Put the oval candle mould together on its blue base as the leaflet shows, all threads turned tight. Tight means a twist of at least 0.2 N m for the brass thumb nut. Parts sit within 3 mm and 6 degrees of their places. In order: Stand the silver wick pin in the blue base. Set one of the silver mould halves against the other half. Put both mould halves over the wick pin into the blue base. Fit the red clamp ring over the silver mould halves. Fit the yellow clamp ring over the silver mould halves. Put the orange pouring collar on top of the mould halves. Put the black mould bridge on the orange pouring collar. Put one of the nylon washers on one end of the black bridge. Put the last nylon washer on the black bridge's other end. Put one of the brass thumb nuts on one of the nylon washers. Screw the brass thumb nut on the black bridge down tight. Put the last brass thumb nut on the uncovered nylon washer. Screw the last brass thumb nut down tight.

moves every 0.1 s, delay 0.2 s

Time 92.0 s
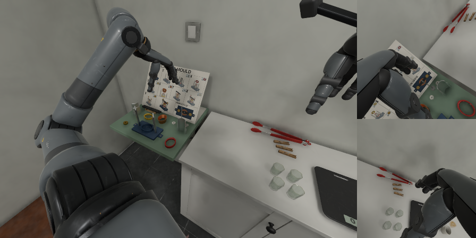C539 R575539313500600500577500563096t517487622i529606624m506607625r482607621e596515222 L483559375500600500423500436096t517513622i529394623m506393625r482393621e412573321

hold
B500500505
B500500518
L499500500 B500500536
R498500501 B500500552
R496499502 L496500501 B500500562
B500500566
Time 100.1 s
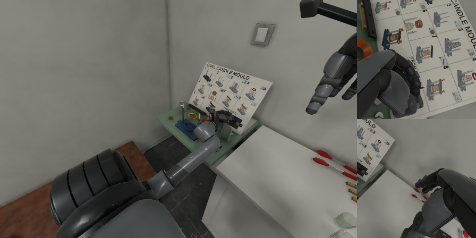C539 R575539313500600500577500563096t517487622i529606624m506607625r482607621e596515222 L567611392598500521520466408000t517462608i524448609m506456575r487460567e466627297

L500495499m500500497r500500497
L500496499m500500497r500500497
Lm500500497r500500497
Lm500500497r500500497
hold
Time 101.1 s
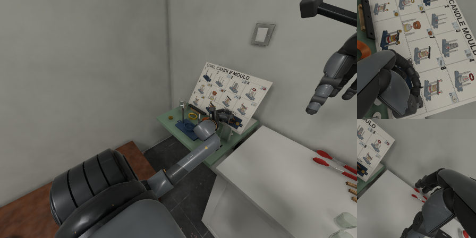C539 R575539313500600500577500563096t517487622i529606624m506607625r482607621e596515222 L566606392598500522520466408000t517461607i524449609m506456566r487459558e465626299

L471459499497491501500e494497506
L467460499497490501500e496497506
L461468499497489501500
L455479499497489501500
L451493500496488501500
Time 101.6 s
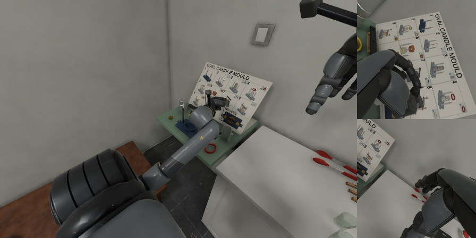C539 R575539313500600500577500563096t517487622i529606624m506607625r482607621e596515222 L551586392593503536535462414000t517461607i524449609m506456566r487459558e462625302

L450505500496488501500e483504483
L453517500496488500500e481505476
L458527501496489500500e484505470
L464532501497490500500e487504468
L471533500498492500500e490503470
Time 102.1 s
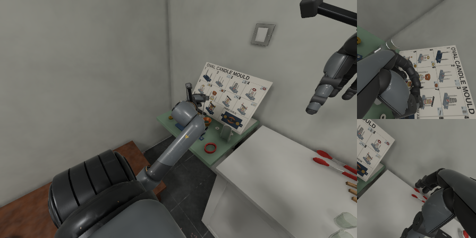C539 R575539313500600500577500563096t517487622i529606624m506607625r482607621e596515222 L525587393583508555553457427000t517461607i524449609m506456566r487459558e453627291

L483530500498495500500e493502478
L494524500e491499489
L501513500e493499496
L501504500e497499499
Le499500500
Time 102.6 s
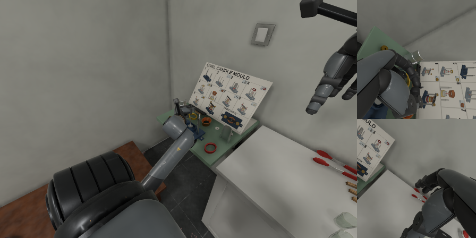C539 R575539313500600500577500563096t517487622i529606624m506607625r482607621e596515222 L514602393577510563560455434000t517461607i524449609m506456566r487459558e448628281

hold
hold
L500500500
L499500500502499500500
L499500500505499500500
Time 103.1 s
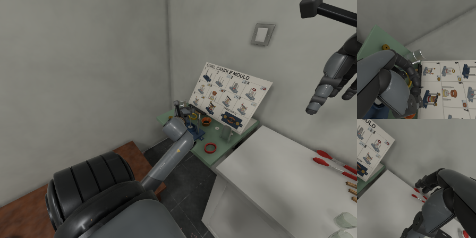C539 R575539313500600500577500563096t517487622i529606624m506607625r482607621e596515222 L514603393577510563560455434000t517461607i524449609m506456566r487459558e448628281

L500500500507500499500
L500500500507500499500
L499500500507500499500
L499500500508500499500
L499500500506500499500
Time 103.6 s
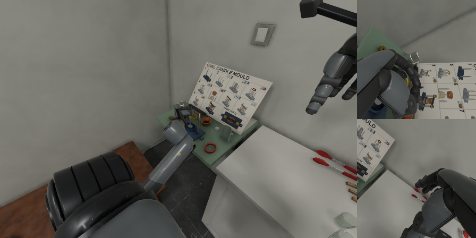C539 R575539313500600500577500563096t517487622i529606624m506607625r482607621e596515222 L514603393577504564560460431000t517461607i524449609m506456566r487459558e449628278

L500500500
hold
hold
hold
L499500501
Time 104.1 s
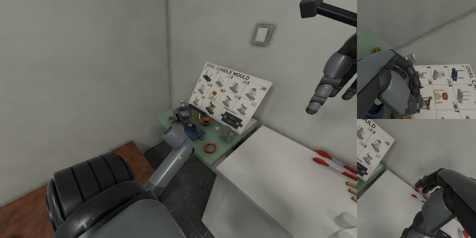C539 R575539313500600500577500563096t517487622i529606624m506607625r482607621e596515222 L514603393577498564560465427000t517461607i524449609m506456566r487459558e450629274

L499504501
L500508500e497500498
L500510500e498500497
L500510500e501500495
L500508499501500501500e503500493
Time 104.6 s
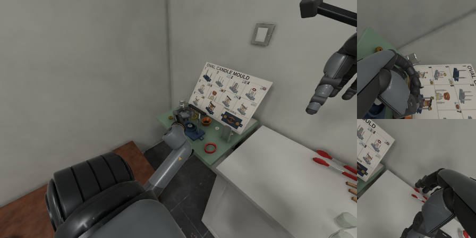C539 R575539313500600500577500563096t517487622i529606624m506607625r482607621e596515222 L514605394577498564560465427000t517461607i524449609m506456566r487459558e450629274

L501505498502500502500
L501503498
Lt500497499i499505497r500499499
hold
hold
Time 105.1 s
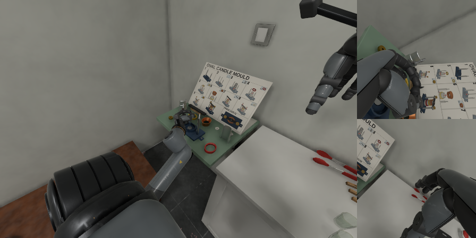C539 R575539313500600500577500563096t517487622i529606624m506607625r482607621e596515222 L514608393577498564560468427000t517461607i524449609m506456566r487459558e451629271

Lt500499499i500502498
Lt501500500i500499500r500501501
Lt500501500
Lt500502500i500498500
Lt500504500i500496500m500500501r500500501
Lt500508500i501490500m500501505r500501504
